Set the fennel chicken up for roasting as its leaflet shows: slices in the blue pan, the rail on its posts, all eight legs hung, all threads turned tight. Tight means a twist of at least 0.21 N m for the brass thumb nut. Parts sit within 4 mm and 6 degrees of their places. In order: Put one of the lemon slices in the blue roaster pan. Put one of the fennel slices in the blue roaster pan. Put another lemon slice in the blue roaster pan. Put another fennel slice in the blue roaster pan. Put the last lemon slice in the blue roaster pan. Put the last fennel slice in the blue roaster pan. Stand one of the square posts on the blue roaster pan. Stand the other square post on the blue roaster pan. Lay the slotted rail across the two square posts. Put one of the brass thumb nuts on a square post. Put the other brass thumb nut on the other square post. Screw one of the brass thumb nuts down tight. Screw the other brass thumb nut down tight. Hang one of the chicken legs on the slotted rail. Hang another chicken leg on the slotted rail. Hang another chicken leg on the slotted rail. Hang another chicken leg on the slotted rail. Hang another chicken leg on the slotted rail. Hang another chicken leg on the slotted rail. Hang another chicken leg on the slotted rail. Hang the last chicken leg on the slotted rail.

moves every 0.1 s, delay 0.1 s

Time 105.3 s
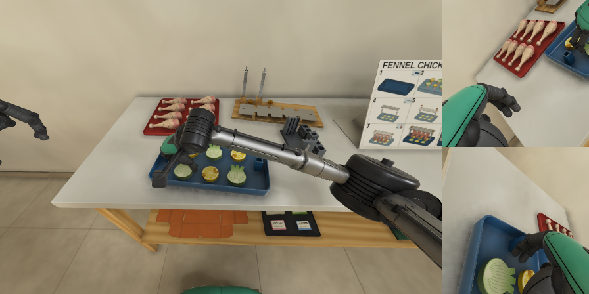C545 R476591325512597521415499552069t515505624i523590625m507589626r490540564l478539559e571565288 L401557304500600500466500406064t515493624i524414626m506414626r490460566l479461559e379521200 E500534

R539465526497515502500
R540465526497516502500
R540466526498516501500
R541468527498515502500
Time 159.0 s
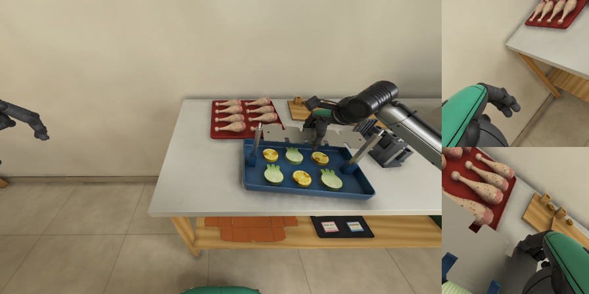C545 R578588349500600500511500599075t514503625i521596626m504592626r488596622l473591608e617563254 L401557304500600500466500406064t515493624i524414626m506414626r490460566l479461559e378522200 E500534

R497445496
R497442495500499500500
R493447489
R486455478e499485510
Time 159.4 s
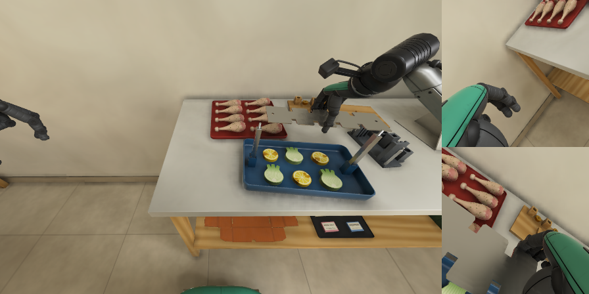C545 R577567347500600500510500599075t514503625i521596626m504592626r488596622l473592608e616558259 L401557304500600500466500406064t515493624i524414626m506414626r490460566l479461559e378522200 E500534

R478469467e503488502
R473484459499500499500e504495497
R475499462
R482510473
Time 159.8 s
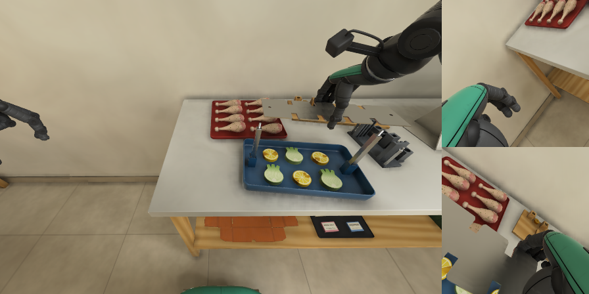C545 R568557334501600500510500599075t514503625i521596626m504592626r488596622l473592608e617554260 L401557304500600500466500406064t515493624i524414626m506414626r490460566l479461559e378522200 E500534

R491512486
R497507495t502538496r500493500
hold
hold
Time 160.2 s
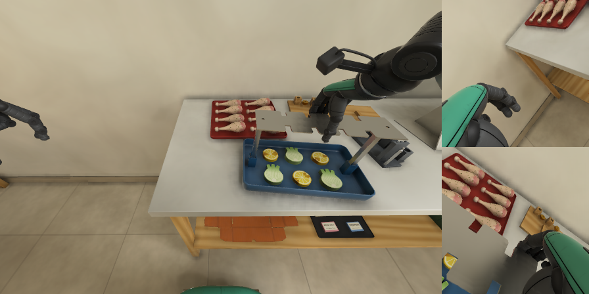C545 R564561328500600499510501599075t514503625i521596626m504592626r488596622l473592608e618556257 L401557304500600500466500406064t515493624i524414626m506414626r490460566l479461559e378522200 E500534

R499498499
hold
hold
R500499499
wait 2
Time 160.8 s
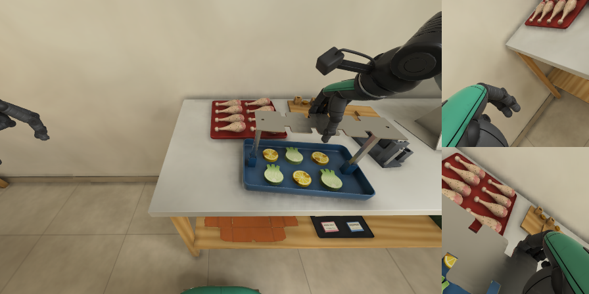C545 R564561328500600499510501599075t514503625i521596626m504592626r488596621l473592608e618556257 L401557304500600500466500406064t515493624i524414626m506414626r490460566l479461559e378522200 E500534

hold
R498500500
R497503501
R497504501
R499504500
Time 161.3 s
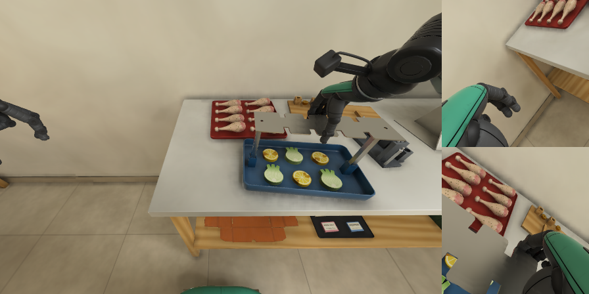C545 R564562328500600499510501599075t514503625i521596626m504592626r488596621l473592608e618556257 L401557304500600500466500406064t515493624i524414626m506414626r490460566l479461559e378522200 E500534

R500504499t503537496r501492501
R500505499
R500506500
R500506500
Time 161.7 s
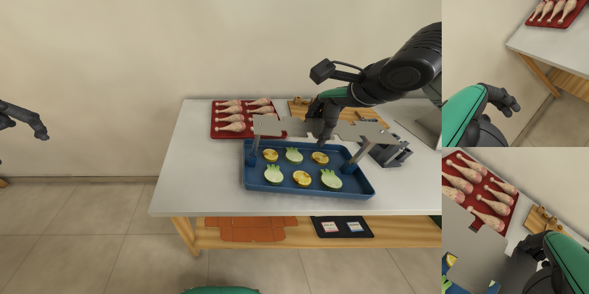C545 R563565329500600499510501599075t515503625i521596626m504592626r488596622l473593608e618557256 L401557304500600500466500406064t515493624i524414626m506414626r490460566l479461559e378522200 E500534

R500503499
hold
hold
R500499500
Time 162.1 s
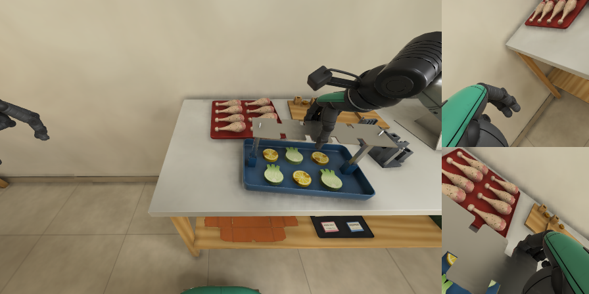C545 R563567329500600499510501600075t516503625i521596626m504592626r488595622l473593608e619558255 L401557304500600500466500406064t515493624i524414626m506414626r490460566l479461559e378522200 E500534

hold
Lt500502500i499497500m499505498
Lt500508500i497490500m499519490
Lt500514500i494484499m499538470
Rt500537496r500494500 Lt500516498i494486498m500536456
Lt500512498i495491498m501521462
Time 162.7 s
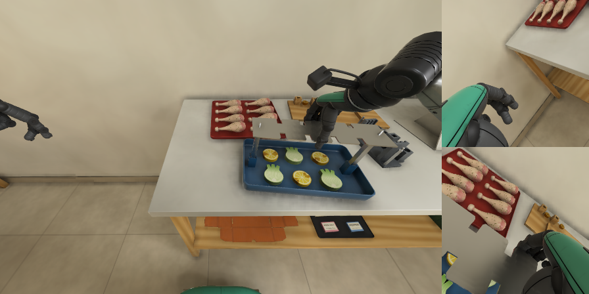C545 R563567329500600499510501600075t516503625i521596626m504592626r488595622l473593608e619558256 L401557304500600500466500406066t515501625i521404626m505436613r490460566l479461559e378522200 E500534

hold
Lm501500492
hold
R500501500t500528498i499482501m500496499r500494501l500501500 L501498500t500492502i499502501m500500499
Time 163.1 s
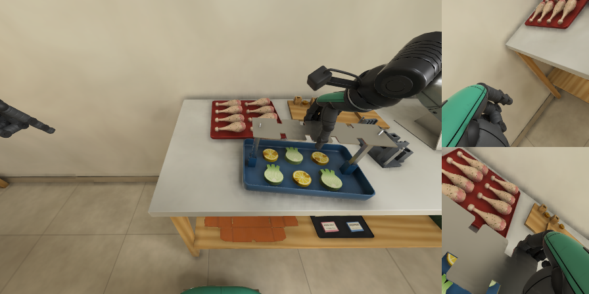C545 R563567329500600499510501600075t515503625i521596626m504592626r488596621l473593608e619558256 L401557304500600500466500406072t515513623i516395624m506457575r490460566l479461559e378522200 E500534

Rt500510500i500494501m500499500r500498500 L509493499501500500500t500490501i499504501
Rt500499500i500501500m500501500r500501500 L519486499502500499500t500491501i500504501
Rt500499500i500501500m500502500r500502500l500501500 L531477499504500498500t500494500i500507501
R500499499t500499500i500502500m500502500r500502500l500502499 L540470499505500498500t500494500i500507500
